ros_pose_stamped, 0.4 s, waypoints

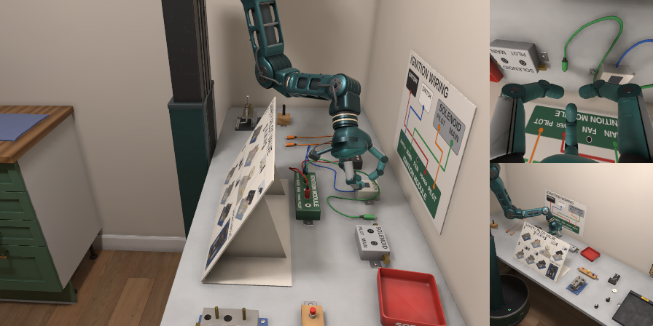R 383 -365 942, 40 -13 -91, 44 89 6, 26, tips 0 -21 137, 19 11 137, -18 11 136. Base. Camera 161 -1221 1490, -8 86 -50, 100 8 -3
pose: {position: {x: 0.3826, y: -0.3646, z: 0.9419}, orientation: {x: 0.229, y: 0.950, z: -0.019, w: 0.213}}
gripper: {position: 0.0261}
thumb: {thumb_x: 0.0000, thumb_y: -0.0212, thumb_z: 0.1367}
index: {index_x: 0.0187, index_y: 0.0108, index_z: 0.1366}
middle: {middle_x: -0.0184, middle_y: 0.0106, middle_z: 0.1363}
base: {forward: 0.0000, left: 0.0000, turn_left: 0.000}

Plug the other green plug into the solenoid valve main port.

pose: {position: {x: 0.3900, y: -0.3898, z: 0.9218}, orientation: {x: 0.316, y: 0.908, z: 0.041, w: 0.272}}
gripper: {position: 0.0258}
thumb: {thumb_x: 0.0000, thumb_y: -0.0213, thumb_z: 0.1359}
index: {index_x: 0.0195, index_y: 0.0108, index_z: 0.1365}
middle: {middle_x: -0.0182, middle_y: 0.0104, middle_z: 0.1361}
